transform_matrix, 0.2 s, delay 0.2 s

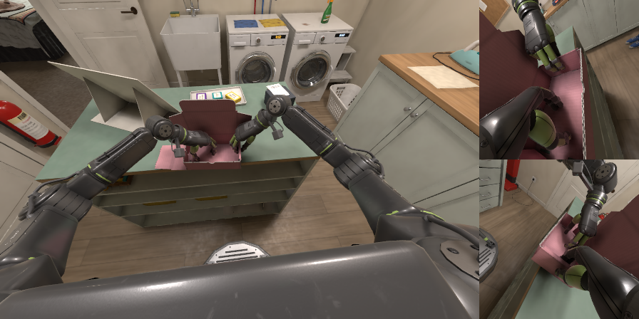R 497 -75 891, 0 0 -100, 5 100 0, 3, tips 18 60 120, 23 79 125, 6 78 124, -10 43 56, -22 42 51. L 504 91 867, 1 0 -100, -41 91 -1, 51, tips 14 -14 124, 24 -79 126, 6 -80 126, -10 -40 66, -21 -39 60. Base. Head -6 55. Camera 91 -8 1404, 57 -6 -82, -11 -99 0
right matrix: -0.999 0.045 0.001 0.497 0.045 0.999 -0.004 -0.075 -0.001 -0.004 -1.000 0.891; gripper: 0.003; thumb: 0.018 0.060 0.120; index: 0.023 0.079 0.125; middle: 0.006 0.078 0.124; ring: -0.010 0.043 0.056; little: -0.022 0.042 0.051
left matrix: -0.910 -0.414 0.006 0.504 -0.414 0.910 -0.004 0.091 -0.004 -0.006 -1.000 0.867; gripper: 0.051; thumb: 0.014 -0.014 0.124; index: 0.024 -0.079 0.126; middle: 0.006 -0.080 0.126; ring: -0.010 -0.040 0.066; little: -0.021 -0.039 0.060
base: 0.000 0.000 0.000
head: -0.110 0.959

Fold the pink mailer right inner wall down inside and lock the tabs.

right matrix: -0.999 0.045 -0.001 0.496 0.045 0.999 0.004 -0.076 0.002 0.004 -1.000 0.880; gripper: 0.000; thumb: 0.021 0.084 0.104; index: 0.022 0.064 0.122; middle: 0.006 0.061 0.119; little: -0.021 0.042 0.051
left matrix: -0.908 -0.419 -0.013 0.502 -0.419 0.908 0.027 0.096 0.000 0.030 -1.000 0.850; gripper: 0.054; thumb: 0.013 -0.014 0.125; index: 0.023 -0.085 0.126; middle: 0.007 -0.081 0.127; ring: -0.010 -0.040 0.065
